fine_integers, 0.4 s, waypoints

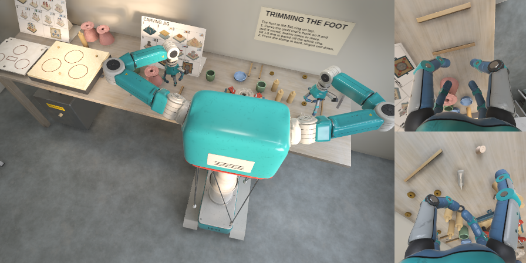R 373 -382 166, 3 2 -100, -14 99 2, 10, tips 0 -11 111, 79 0 120, 0 12 111, -86 0 117. L 353 375 185, 0 1 -100, -89 -45 0, 53, tips 0 33 123, 33 0 123, 0 -33 123, -33 0 123. Base. Camera -581 41 1256, 51 11 -86, 21 -98 0
37254,-38242,16583,-2182,30973,324,1005,0,-1112,11066,7926,0,11965,0,1233,11058,-8641,0,11658,35266,37500,18492,-26715,16426,134,5322,0,3322,12272,3299,0,12288,0,-3339,12302,-3296,0,12274,0,0,0

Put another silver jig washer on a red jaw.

33302,-24268,16525,-255,30929,705,0,0,-877,10917,7918,0,11966,0,814,10764,-8671,0,11663,35287,37491,18493,-26712,16425,122,5303,0,3330,12270,3362,0,12280,0,-3323,12301,-3284,0,12276,-7,0,-6
